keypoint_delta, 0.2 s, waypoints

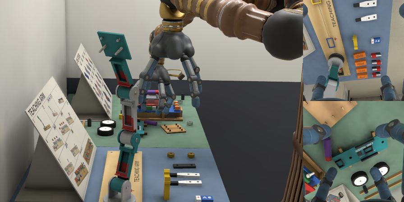R 12 567 1939, -10 97 -23, -90 -18 -39, 112, tips 0 -66 179, 65 0 179, 0 66 179, -66 0 179. L 62 365 1417, 0 100 0, 79 0 61, 195, tips 0 110 179, 110 0 179, 0 -110 179, -110 0 179. Base. Camera 652, 1 27 96, 100 -2 0

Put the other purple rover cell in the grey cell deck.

R495518507504501501495498499t500501500i500500500m500500500r500500500 L500500500500501501500501501 B500500500
